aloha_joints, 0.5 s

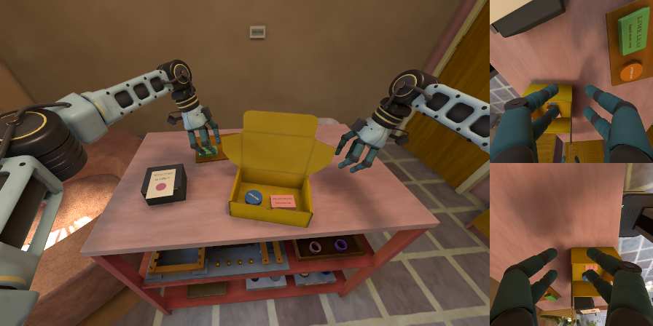R joints 103 33 -100 56 -63 87 22, 604 -207 154, 0 31 -95, -100 0 0, 40, tips 19 -27 131, 19 29 131, -19 29 131, -19 -29 131. L joints 103 33 -100 56 -62 87 22, 604 207 153, -1 -32 -95, 100 0 -1, 35, tips 18 26 131, 19 -26 131, -19 -26 131, -19 26 131. Torso joints 622. Base. Head 10 41. Camera 139 14 510, 74 13 -66, 17 -99 0
[1.795, 0.583, -1.744, 0.971, -1.088, 1.517, 0.382, 0.32, 0.018, 0.026, 0.131, 0.019, -0.026, 0.131, -0.019, -0.026, 0.131, -0.019, 0.026, 0.131, 1.798, 0.582, -1.743, 0.978, -1.097, 1.515, 0.388, 0.36, 0.019, -0.027, 0.131, 0.019, 0.029, 0.131, -0.019, 0.029, 0.131, -0.019, -0.029, 0.131, 0.622, 0.000, 0.000, 0.000, 0.171, 0.715]

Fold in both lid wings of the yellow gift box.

[1.796, 0.582, -1.745, 0.973, -1.092, 1.512, 0.383, 0.32, 0.018, 0.026, 0.131, 0.019, -0.026, 0.132, -0.019, -0.026, 0.131, -0.019, 0.026, 0.131, 1.797, 0.582, -1.743, 0.978, -1.097, 1.514, 0.388, 0.33, 0.019, -0.027, 0.131, 0.019, 0.026, 0.132, -0.019, 0.026, 0.132, -0.019, -0.026, 0.132, 0.622, 0.000, 0.000, 0.000, 0.170, 0.715]
